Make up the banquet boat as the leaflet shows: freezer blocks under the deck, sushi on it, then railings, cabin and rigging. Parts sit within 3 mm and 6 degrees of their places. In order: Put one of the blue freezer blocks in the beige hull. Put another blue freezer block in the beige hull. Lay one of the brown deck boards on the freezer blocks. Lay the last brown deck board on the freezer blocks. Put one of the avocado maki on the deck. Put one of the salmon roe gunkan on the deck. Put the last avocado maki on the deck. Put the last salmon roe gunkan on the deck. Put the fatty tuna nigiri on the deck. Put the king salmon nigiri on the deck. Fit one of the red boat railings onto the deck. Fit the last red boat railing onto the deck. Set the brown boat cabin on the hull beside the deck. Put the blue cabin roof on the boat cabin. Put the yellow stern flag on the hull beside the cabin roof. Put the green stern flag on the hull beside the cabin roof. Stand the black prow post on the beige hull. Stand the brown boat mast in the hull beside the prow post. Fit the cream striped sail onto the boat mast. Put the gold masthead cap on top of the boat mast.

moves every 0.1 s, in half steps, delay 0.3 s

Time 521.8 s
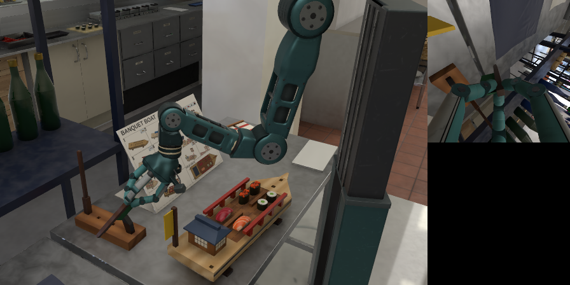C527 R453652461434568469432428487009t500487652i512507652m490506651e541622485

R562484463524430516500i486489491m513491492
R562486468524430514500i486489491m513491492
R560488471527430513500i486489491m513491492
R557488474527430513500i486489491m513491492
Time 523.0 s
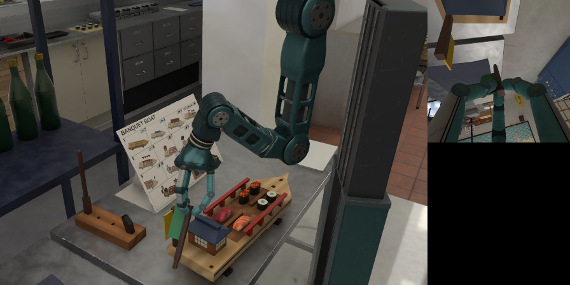C527 R491644442491583446550457425009t500487652i512507652m490506652e554623487

R521502497530438508500i487488491m513491492
R520504496530438508500i487488491m513491492
R519506498528440507500i487488491m513491492
R518508500529442505500i487488491m513491492
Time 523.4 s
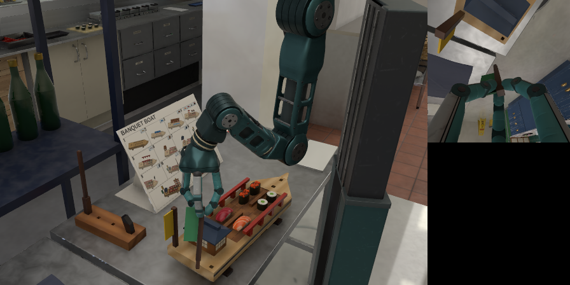C527 R498644441506593465584476451009t500487652i512507652m490506652e552623486

R514512498529444505500i487488491m513491492
R512514499529448505500i487488491m513491492
R509518500521462503500i487488491m513491492
R504522500513478502500i487488491m513491492
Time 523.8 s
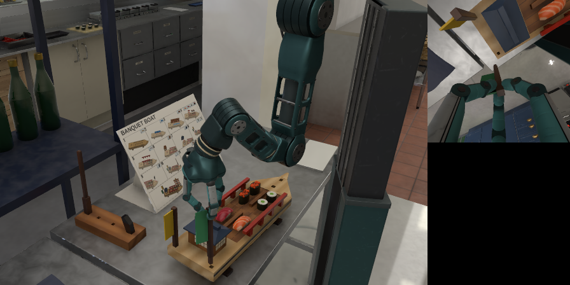C527 R502645441511599491599488489009t500487652i512507652m490506652e551623484

R504520502504490500500i487488491m513491492
R502514501i487488491m513491492
R499506502500500500500i487488491m512490492
Ri487488491m512490492
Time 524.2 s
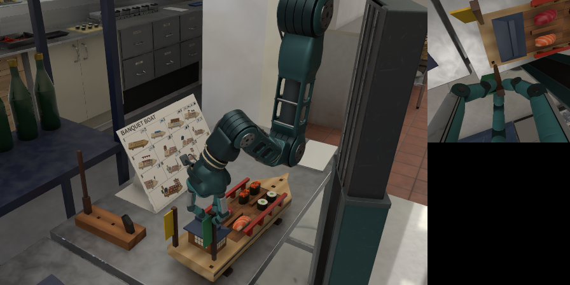C527 R504649442509599510598490516009t500487652i512507652m490506652e551623484

R500500500i487488491m512490492
Ri487488491m512490492
Ri487488491m512490492
R498504499498498504500i487488491m512490492
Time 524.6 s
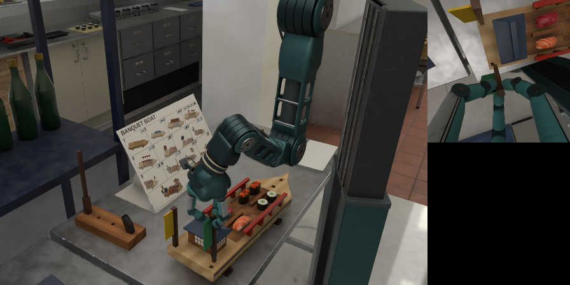C527 R504651442509599511598489518009t500487652i512507652m490506651e552623485

R499508497497496507500i487488491m512490492
R499508497t500514493i487488491m512491492
R498508499i487488491m512491492
R498508499499500502500i487488492m512491493
R500508500t500513493i487487491m512491492
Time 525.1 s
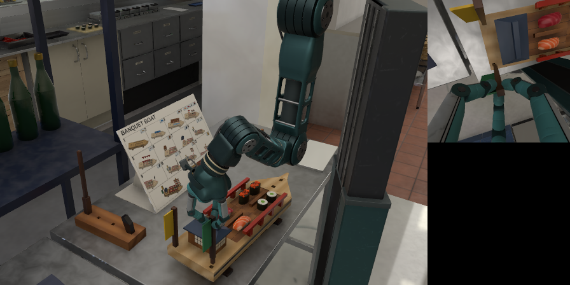C527 R503652442506599510598492519009t500487652i512507652m490506651e553623486

R502508501i487487491m512491492
R501510503i487487491m512490492
R501510503i487487491m512491493
R502510501i487487491m512491493
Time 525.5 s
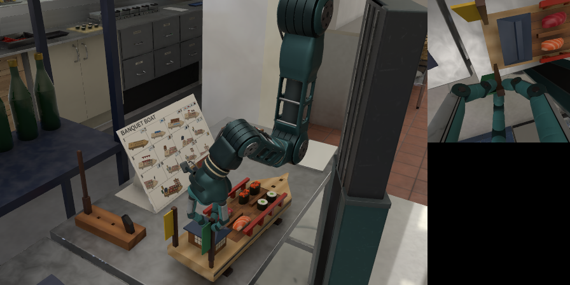C527 R503654441505599510598494520009t500488652i512507652m490506652e554623487

R500510500i487487491m512491493
R500510500i487487491m512490492
R500510500i487487491m512490492
R500510500i487487491m512491492
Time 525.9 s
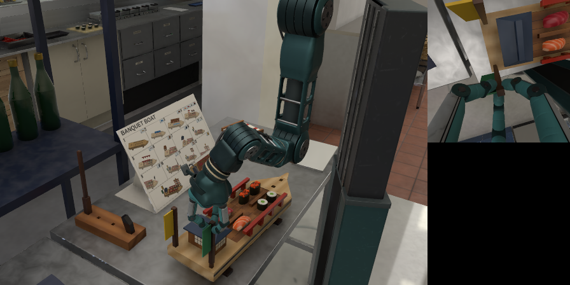C527 R503656442505599510598494520009t500488652i512507652m490506652e555623488

R499508502i487487491m512491492
Ri487487491m512491492
Ri487487491m511491492
Ri487487491m511491493
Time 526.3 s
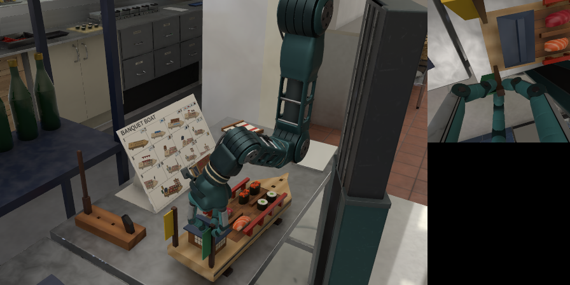C527 R503658442505599510598494520009t500488652i512507652m490506652e555623489

Ri487489492m511491493
Rt500506497i494494496m505496497
Rt500499500i500500501m501500500
Ri501500500m499500500
Rt500499500i501501500m499501500
Rt500498499i502501499m498501499
Rt500497499i503502499m497502499
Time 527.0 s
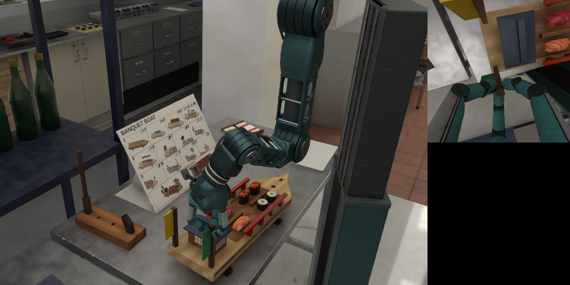C527 R503659442505599510598494520012t500486652i513508653m489506652e555623489

Rt500493500i506503500m493504500
hold
Ri503501501m495503501
hold
hold
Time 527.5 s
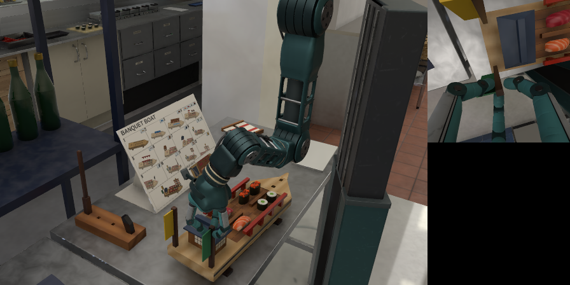C527 R503659442505599510598494520019t500482652i517510652m486508651e555623489

R500490500t500496500i503502500m496502500
R500478500t500494500i505503500m494503500
R498464499500502500500
R490454502500506500500
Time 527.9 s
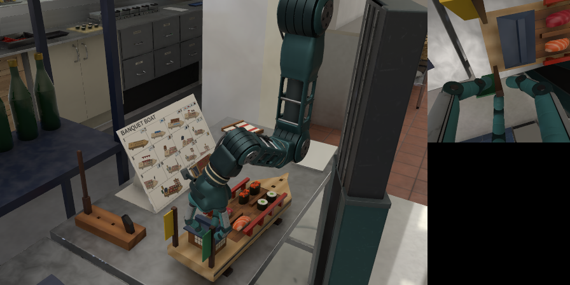C527 R503659442505599510598494520028t500478652i519511653m481511652e555623489

R460458510498520499500
R430470517496534498500
R407486528494542499500
R392498541495546502500
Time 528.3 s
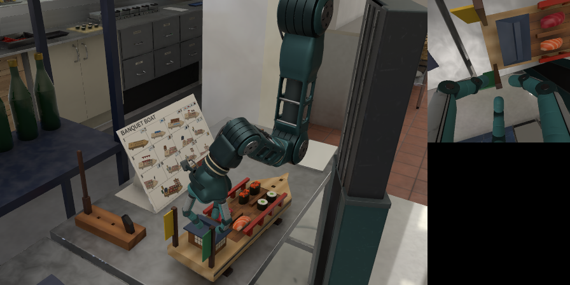C527 R503651442504599509598494518039t500472652i524514653m476514652e553623486

R390512554498542504500
R394522564501538503500
R401536572503534504500
R409548578504530506500
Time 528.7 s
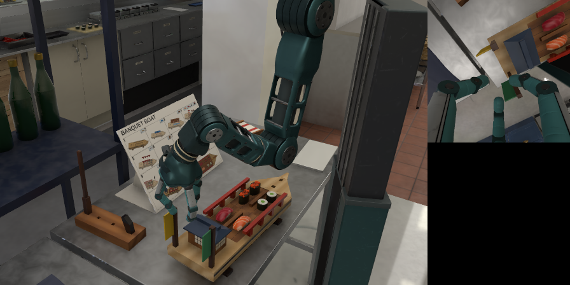C527 R484648448507600503599493489040t500472652i524514653m476514652e543622479

R418558583504524506500
R424566584502520505500
R430572582501516507500
R435574575500512509500
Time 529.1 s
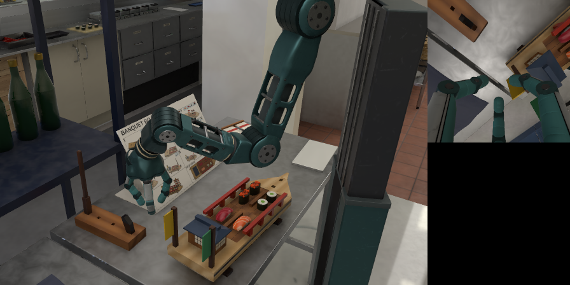C527 R462655463507600502593495463040t500472652i524514653m476514652e532620478

R452570559498508508500
R470558539498504508500
R485538517
R496520505
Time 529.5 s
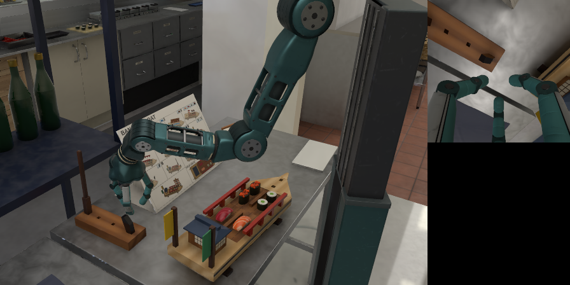C527 R446670481504600502587498451040t500472652i524514653m476514652e524618482

R501508498
hold
hold
hold
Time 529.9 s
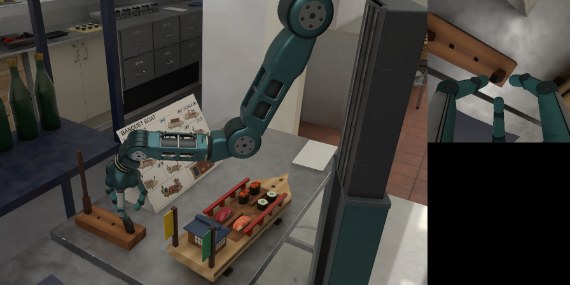C527 R442679486501600501586500450040t500472652i524514653m476514652e522617484

R500510500
R500522500498500499500
R498530499
R498534499
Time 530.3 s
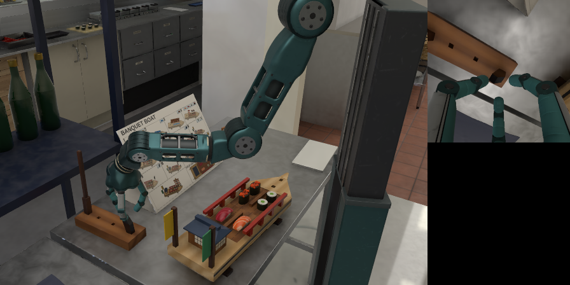C527 R442679486500600501587500450040t500472652i524514653m476514652e523617484

R498534499
R500530500
R500524500
R500518500
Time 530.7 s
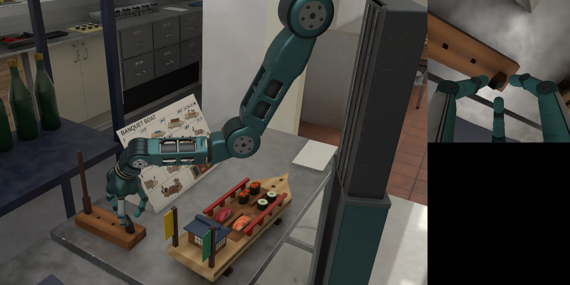C527 R442685486501600500587499450040t500472652i524514653m476514652e521617484

R500512500
R500508500
hold
hold
